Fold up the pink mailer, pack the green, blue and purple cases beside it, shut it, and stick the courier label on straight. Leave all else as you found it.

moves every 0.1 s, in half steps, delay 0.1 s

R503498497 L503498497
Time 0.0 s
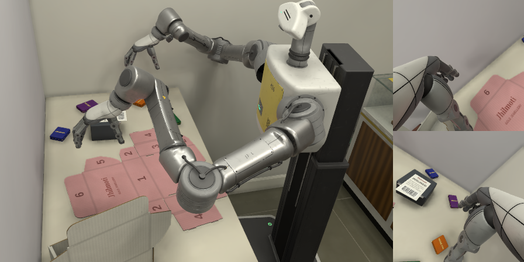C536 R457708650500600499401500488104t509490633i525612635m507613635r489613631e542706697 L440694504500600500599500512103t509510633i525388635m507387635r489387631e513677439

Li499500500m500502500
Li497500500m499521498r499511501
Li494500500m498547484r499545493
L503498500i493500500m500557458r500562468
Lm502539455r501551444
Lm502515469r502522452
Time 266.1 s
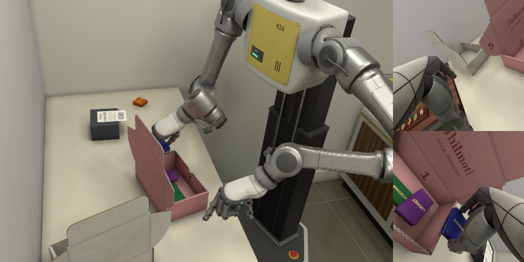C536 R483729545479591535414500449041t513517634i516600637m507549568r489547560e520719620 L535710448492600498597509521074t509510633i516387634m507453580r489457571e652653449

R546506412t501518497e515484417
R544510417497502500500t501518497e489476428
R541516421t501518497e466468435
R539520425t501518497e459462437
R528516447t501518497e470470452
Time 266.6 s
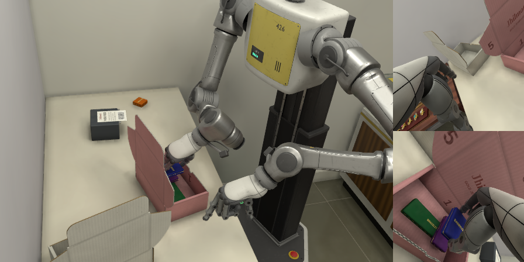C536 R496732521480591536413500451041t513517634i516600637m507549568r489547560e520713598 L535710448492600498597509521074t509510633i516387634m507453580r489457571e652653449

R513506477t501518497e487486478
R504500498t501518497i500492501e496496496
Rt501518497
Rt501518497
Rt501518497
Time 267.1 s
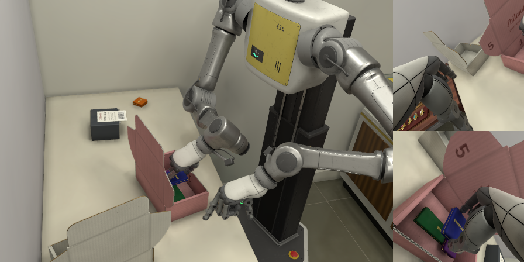C536 R500734513480591535413500451041t513517634i516600637m507549568r489547560e517709592 L535710448492600498597509521074t509510633i516387634m507453580r489457571e652653449

Rt501518497
R497500503t501518497
Rt501518497
Rt501518497
Rt501518497
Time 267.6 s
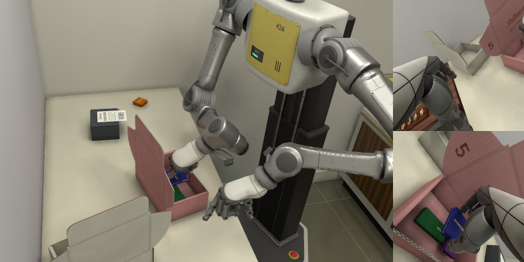C536 R500735513480591535413500451041t513517634i516600637m507549568r489547560e516709592 L535710448492600498597509521074t509510633i516387634m507453580r489457571e652653449

Rt501518497
R501502501t501518497
R501526499t501518497e486494498
R501550496t501518497e470488498
R500550497t501518497e470488498
R500540500t501518497e486494498
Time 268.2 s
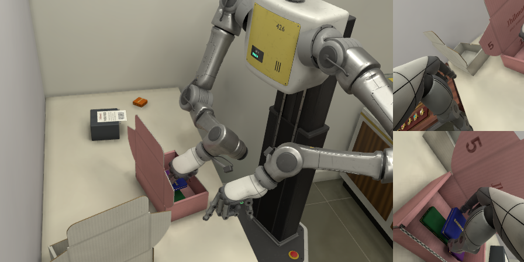C536 R500742512480591536413500451041t513517634i516600637m507549568r489547560e513708592 L535710448492600498597509521074t509510633i516387634m507453580r489457571e652653449

R500530503t501518497
R500522503t501518497
R500512503t501518497
R500502503500500500500t501518497
R500502503t501518497
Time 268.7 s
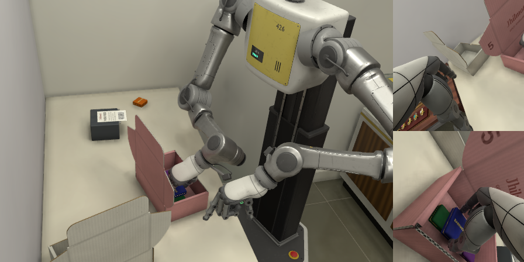C536 R500748512480591535413500451041t513517634i516600637m507549568r489547560e512708593 L535710448492600498597509521074t509510633i516387634m507453580r489457571e652653449

Rt501518497
Rt501513498i500494501
Rt500505500i500498501
R499500501t500499500i500501500
R497500500
Rt500499500i500501500
R496498502
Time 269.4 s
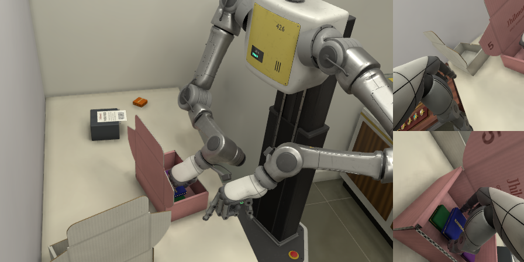C536 R500749512480591536413500451043t513515634i516601637m507549568r489547560e512708592 L535710448492600498597509521074t509510633i516387634m507453580r489457571e652653449

R496496502t500498500
R499486501
R500470506496500499500
R498440511485500492500t499497500i500503499m500499503r500499503
R494418522475500486500t499493500i501506499m500499506r500499505
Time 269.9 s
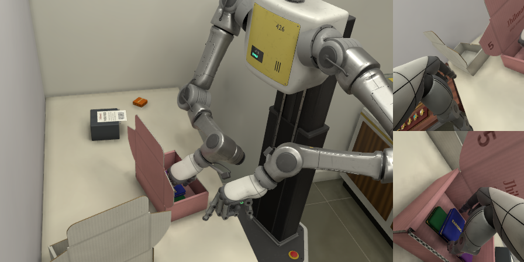C536 R499746512481592534413500451046t512513634i516602637m507549568r489547560e511708593 L535710448492600498597509521074t509510633i516387634m507453580r489457571e652653449

R487420539474494485500t498489500m500500506r500499506e467508556
R475434558477484487500t498489500i500506499m500500506r500499506e455506578
R464454577480476490500m500499506r500498505e453506605
R457468590484470491500r500498504e451500628
R454474598485468492500i500499500e452490639
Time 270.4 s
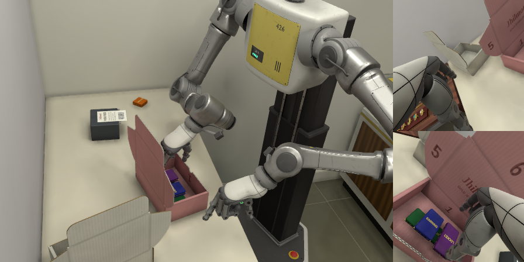C536 R494728522490599512418499442061t510500634i516607636m507548577r489545569e502710612 L535710448491600498597509521074t509510633i516387634m507453580r489457571e652653449

R452474596487468494500m499500501e456478646
R452474596487468494500i500498500e462464651
R456476589487470494500i500498500m500500501e469454646
R474484557490482496500i500498500
R493494520496494499500
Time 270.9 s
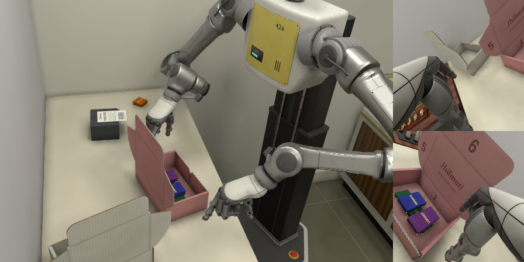C536 R481721547495600496439494421061t510499634i516605636m506547580r489543571e490703652 L535710448491600498597509521074t509510633i516387634m507453580r489457571e652653449

hold
hold
hold
hold
hold
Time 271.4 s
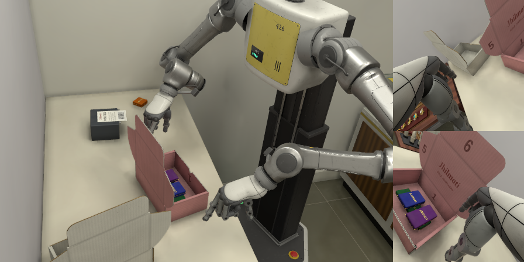C536 R480720549496600494442493419060t510499634i516604636m507547580r489543571e490701656 L535710448492600498597509521074t509510633i516387634m507453580r489457571e652653449

R502500504
R502500504
hold
R500498503
hold
Le498520506
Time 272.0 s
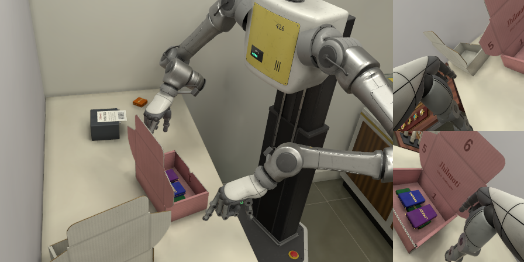C536 R480721549496600494442493419060t510499634i516604636m507547580r489543571e490701656 L535710448492600498597509521074t509510633i516387634m507453580r489457571e652653449

Le500552518
L500498503e499576528
Le495588536
Le488592540
Le481592545
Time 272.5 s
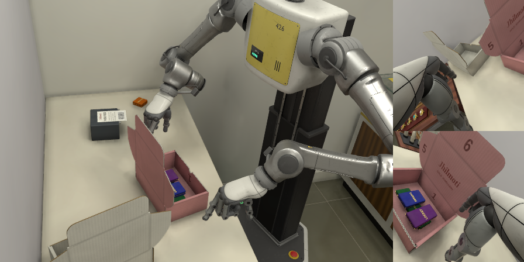C536 R480721549496600494442493419060t510499634i516604636m507547580r489543571e490701656 L535710448491600498597509521074t509510633i516387634m507453580r489457571e652667455

Le472590550
Le465588552
Le470566540
hold
hold
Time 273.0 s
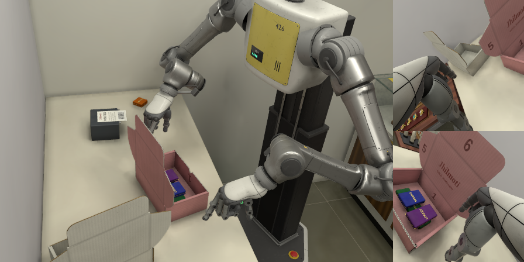C536 R480721549496600494442493419060t510499634i516604636m507547580r489543571e490701656 L535710448491600498597509521074t509510633i516387634m507453580r489457571e646690468

hold
hold
B497505498
B490516493
B481529486
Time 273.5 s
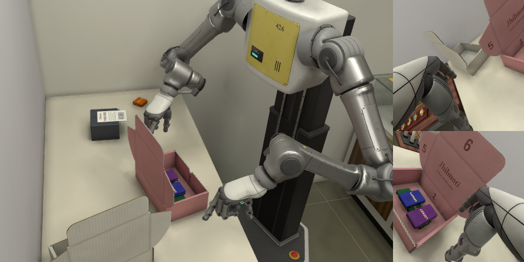C536 R480721550496600494441493419060t510499634i516604636m507547580r489543571e491701656 L535710448492600498597508521074t509510633i516387634m507453580r489457571e646690467

B474539482
B470545479
B470547478
B472545479
B475538482
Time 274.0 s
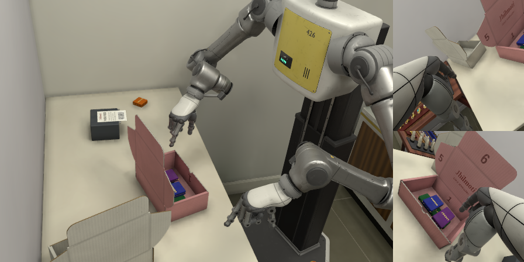C536 R501720547495600495436493423060t510499634i516604636m507547580r489543571e518701653 L549709442491600499599509514074t509510633i516387634m507453580r489457571e660690454

B481528487
B489516493
hold
hold
hold
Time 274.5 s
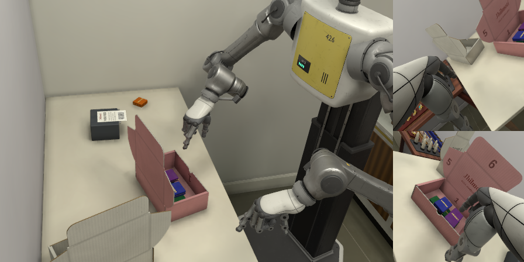C536 R513720545495600495433493426060t510499634i516604636m507547580r489543571e535701650 L557710438491600499599509510074t509510633i516387634m507453580r489457571e668690445

hold
hold
hold
hold
hold
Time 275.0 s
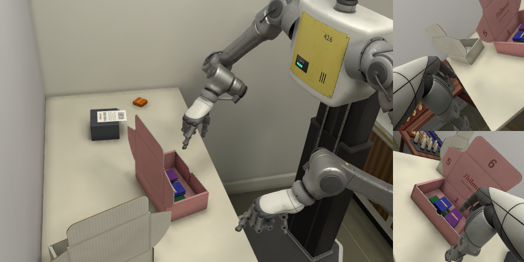C536 R513720545495600495433493426060t510499634i516604636m507547580r489543571e535701650 L556710438491600499599509510074t509510633i516387634m507453580r489457571e668690445

hold
hold
hold
R503496503e494506498 L503496503e496504496
Re490512494 Le494510492
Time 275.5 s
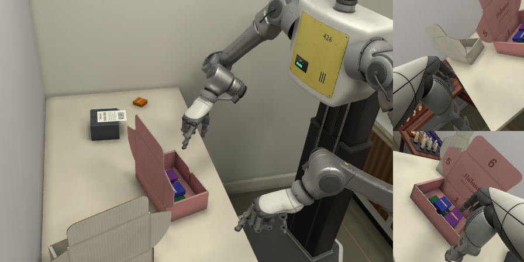C536 R513720545495600495433493426060t510499634i516604636m507547580r489543571e535701650 L556710438491600499599509510074t509510633i516387634m507453580r489457571e668690445

Re484518491 Le492514488
Re481522488 Le490516484
Re479526487 Le489520482
R501498501e481526486 Le489520482
Re481524486 Le489518485
